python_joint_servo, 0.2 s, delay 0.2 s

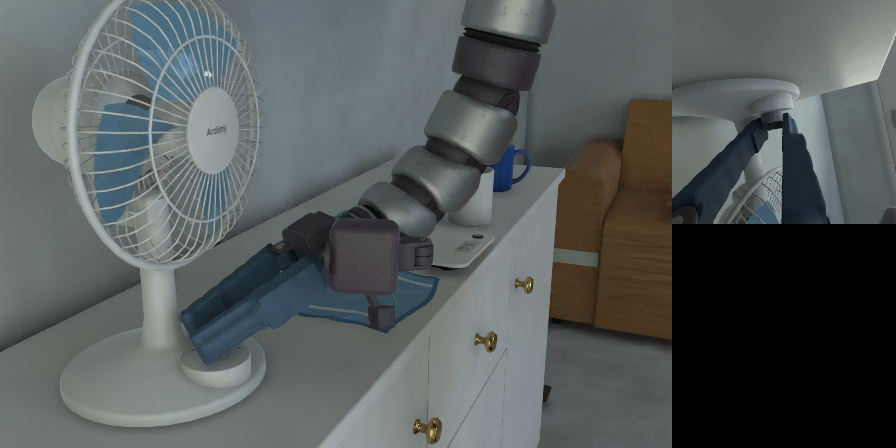R joints -17 29 -27 20 -36 -19 10, 266 662 61, -19 90 -39, -98 -20 1, 28. Torso joints 319. Camera -393 747 372, 91 -31 -28, -32 -95 -1
arm.servo_j([-0.288, 0.514, -0.471, 0.340, -0.621, -0.333, 0.170])
arm.gripper.move(0.028)
torso.move(0.319)

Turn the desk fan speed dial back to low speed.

arm.servo_j([-0.291, 0.510, -0.473, 0.343, -0.614, -0.335, 0.178])
arm.gripper.move(0.020)
